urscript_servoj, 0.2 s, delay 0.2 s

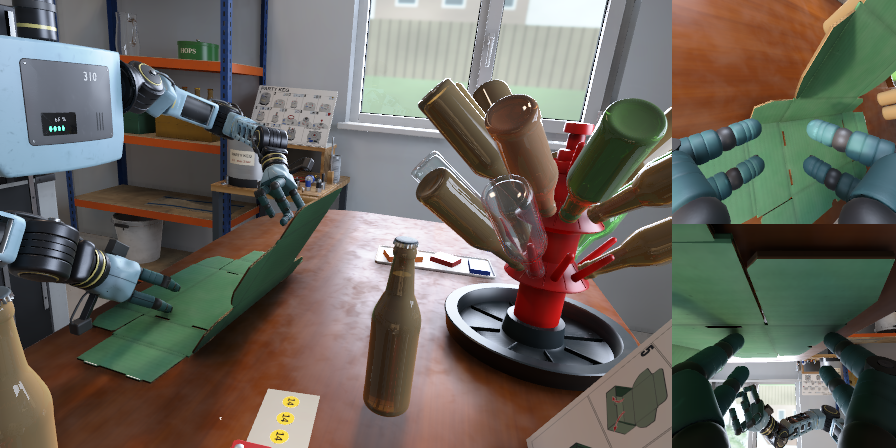R joints 70 72 -109 123 -57 25 14, 337 -99 780, 5 80 -60, -100 6 0, 73, tips 19 -44 131, 19 45 131, -19 44 131, -19 -44 131. L joints 40 69 -54 120 -101 40 -53, 489 155 863, 45 -60 -66, -24 -80 55, 34, tips 19 25 109, 19 -25 109, -19 -25 109, -19 25 109. Torso joints 620. Base. Camera 811 -697 1136, -23 93 -29, 96 26 7
servoj([1.2249, 1.2651, -1.9057, 2.1498, -0.9981, 0.4422, 0.2416]) # right
rq_move(89) # right
set_thumb([0.019, -0.044, 0.131]) # right
set_index([0.019, 0.045, 0.131]) # right
set_middle([-0.019, 0.044, 0.131]) # right
set_ring([-0.019, -0.044, 0.131]) # right
servoj([0.7028, 1.2100, -0.9385, 2.0992, -1.7674, 0.7027, -0.9285]) # left
rq_move(178) # left
set_thumb([0.019, 0.025, 0.109]) # left
set_index([0.019, -0.025, 0.109]) # left
set_middle([-0.019, -0.025, 0.109]) # left
set_ring([-0.019, 0.025, 0.109]) # left
set_torso([0.620])
set_base([0.000, 0.000, 0.0000])

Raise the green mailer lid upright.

servoj([1.2259, 1.2705, -1.9125, 2.1548, -1.0097, 0.4330, 0.2527]) # right
rq_move(61) # right
set_thumb([0.022, -0.056, 0.132]) # right
set_index([0.019, 0.057, 0.132]) # right
set_middle([-0.019, 0.056, 0.131]) # right
set_ring([-0.019, -0.056, 0.131]) # right
servoj([0.7063, 1.2052, -0.9382, 2.0960, -1.7682, 0.7099, -0.9241]) # left
set_thumb([0.019, 0.024, 0.109]) # left
set_middle([-0.019, -0.024, 0.109]) # left
set_torso([0.619])
